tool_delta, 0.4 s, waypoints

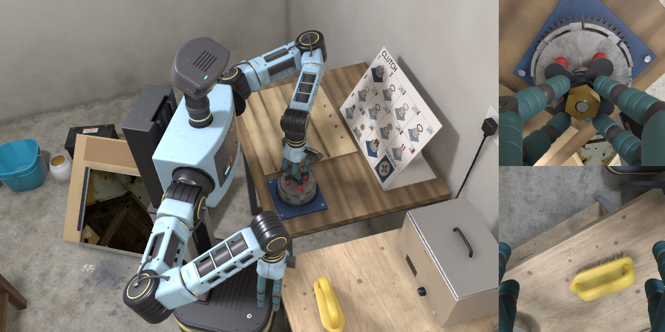R -29 1084 553, 0 100 0, 26 0 97, 112, tips 19 -66 131, 19 66 131, -19 66 131, -19 -66 131. L 52 1200 995, 0 100 0, -61 0 -79, 18, tips 18 17 131, 19 -17 131, -19 -17 131, -19 17 131. Base. Camera 1335, -6 76 65, 100 8 0

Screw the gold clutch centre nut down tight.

R500500500500500500500t500500500i500500500m500500500r500500500 L500500500500500374500t500500500i500500500m500500500r500500500 B500500500
